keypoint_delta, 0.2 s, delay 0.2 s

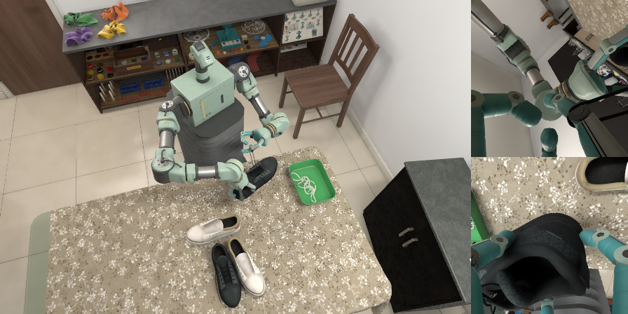R 10 1316 634, 16 98 15, -94 11 32, 91, tips 0 -57 147, 46 23 146, -47 23 147. L 22 1155 742, -75 0 -66, 17 97 -18, 9, tips 0 0 147, 16 -9 109, -16 -10 109. Base. Camera 1564, -1 85 52, 100 1 0

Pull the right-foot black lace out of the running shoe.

R500500500486502504515499495t499527496i479488496m528475491 L492483513504506498501498500t500498498i500500500m500500500 B500500500
